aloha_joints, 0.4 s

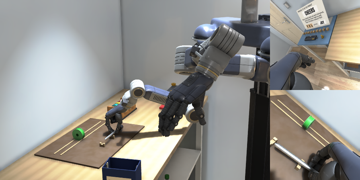R joints 57 15 -42 102 -5 -79 29, 473 -373 33, 3 4 -100, 76 -65 0, 5, tips 15 36 124, 23 55 125, 6 55 125, -10 40 59, -21 40 54. L joints -18 100 69 88 -64 -97 -65, 533 361 339, 0 0 -100, -100 0 0, 96, tips 15 12 123, 21 -106 124, 4 -106 125, -13 -107 122, -28 -104 102. Torso joints 577. Base. Camera 963 1092 682, -37 -89 -28, -92 39 -3
[-0.314, 1.744, 1.202, 1.536, -1.121, -1.702, -1.128, 1.00, 0.015, 0.012, 0.123, 0.021, -0.106, 0.124, 0.004, -0.106, 0.125, -0.013, -0.107, 0.122, -0.028, -0.104, 0.102, 0.986, 0.262, -0.736, 1.785, -0.082, -1.381, 0.503, 0.05, 0.015, 0.036, 0.124, 0.023, 0.055, 0.125, 0.006, 0.055, 0.125, -0.010, 0.040, 0.059, -0.021, 0.040, 0.054, 0.577, 0.000, 0.000, 0.000]

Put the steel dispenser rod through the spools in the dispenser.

[-0.314, 1.744, 1.202, 1.537, -1.121, -1.702, -1.128, 1.00, 0.015, 0.012, 0.123, 0.021, -0.106, 0.124, 0.004, -0.106, 0.125, -0.013, -0.107, 0.122, -0.028, -0.104, 0.102, 0.951, 0.350, -0.710, 1.852, -0.037, -1.521, 0.515, 0.00, 0.018, 0.059, 0.115, 0.021, 0.045, 0.121, 0.006, 0.046, 0.120, -0.010, 0.041, 0.057, -0.021, 0.042, 0.050, 0.577, 0.000, 0.000, 0.000]
